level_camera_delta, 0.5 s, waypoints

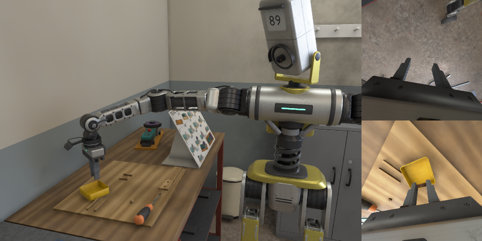R -338 498 1015, 0 100 0, -60 0 80, 23. L 548 431 557, 0 100 0, 75 0 67, 55. Base. Camera 584, 0 27 96, 100 1 0

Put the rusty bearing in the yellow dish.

R502517493500500500477 L500500500 B500500500
